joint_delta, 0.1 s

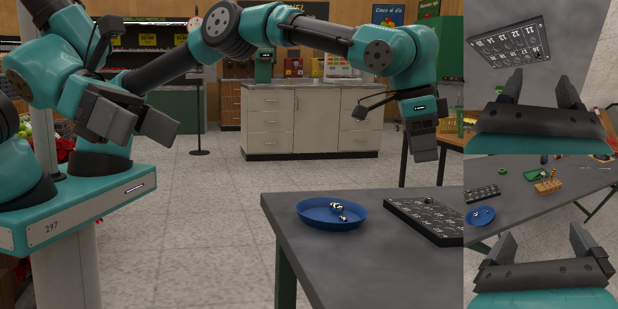R joints -1 12 141 15 -44 138, 521 -317 190, 93 -4 -37, 5 -98 21, 94. L joints -17 66 46 -26 64 30, 859 69 113, 22 1 -97, -7 100 0, 60. Camera 804 -713 268, -38 90 -22, 92 39 0

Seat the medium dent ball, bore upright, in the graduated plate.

done
